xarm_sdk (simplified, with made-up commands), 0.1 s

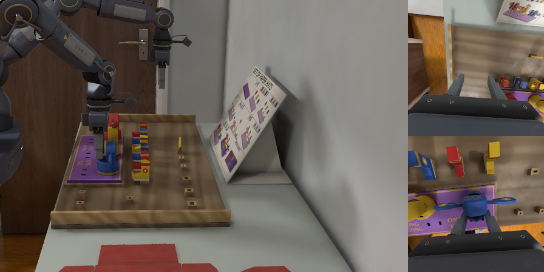R 424 -135 90, 0 -3 -100, -1 -100 3, 41. L 612 323 184, 0 0 -100, 0 -100 0, 55. Base. Camera 515 -1694 631, 12 95 -30, 99 -11 4
right.set_servo_cartesian([423.8, -134.9, 90.0, 178.3, -0.1, -0.6])
right.set_gripper_position(317)
left.set_servo_cartesian([612.0, 323.3, 183.9, 180.0, 0.0, 0.1])
left.set_gripper_position(425)
base.move(0.0, 0.0, 0.0)

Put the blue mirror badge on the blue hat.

right.set_servo_cartesian([423.9, -135.0, 85.5, 178.3, 0.0, -0.6])
right.set_gripper_position(294)
base.move(0.0, -0.2, 0.0)
